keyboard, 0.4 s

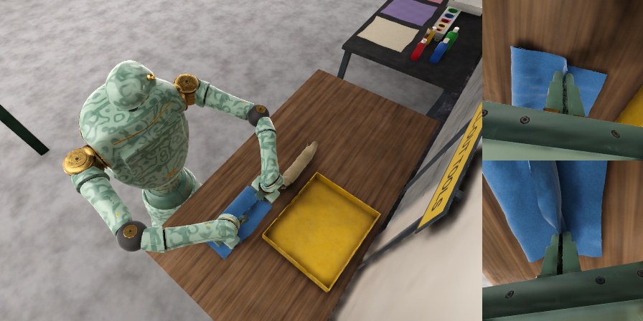R -120 1066 334, -15 98 13, 75 20 -63, 3. L 34 1067 512, -17 98 13, 74 21 -64, 3. Base. Camera 1106, -4 83 55, 100 5 0

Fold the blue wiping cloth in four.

R> f13 s19 i1 j1 x3 L> d1 f14 s20 i1 j1 x2
